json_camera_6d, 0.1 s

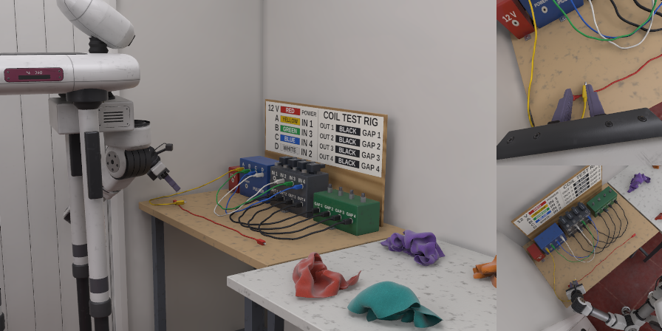R -270 79 2429, 62 71 34, 30 19 -94, 26. Base. Camera 617, 0 -98 -19
{"arm": {"position": [-0.270, 0.079, 2.429], "rotation": [0.730, -0.677, 0.095, 0.295, 0.187, -0.937], "gripper": 0.026}, "base": [0.000, 0.000, 0.000]}

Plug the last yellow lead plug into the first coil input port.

{"arm": {"position": [-0.289, 0.089, 2.416], "rotation": [0.743, -0.665, 0.077, 0.262, 0.183, -0.948], "gripper": 0.026}, "base": [0.000, 0.000, 0.000]}
